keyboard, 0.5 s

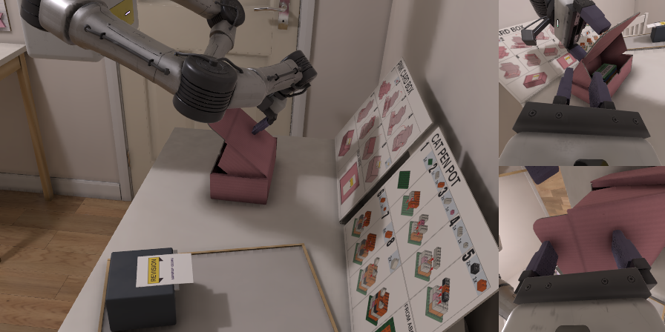R 0 512 1128, -71 70 11, 69 72 -11, 91. L -49 528 1245, 54 -9 -84, -74 43 -53, 29. Base. Camera 1473, 1 51 86, 100 -3 0

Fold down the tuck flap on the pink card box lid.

L> d5 r29 s23 i8 e30 l18 z3
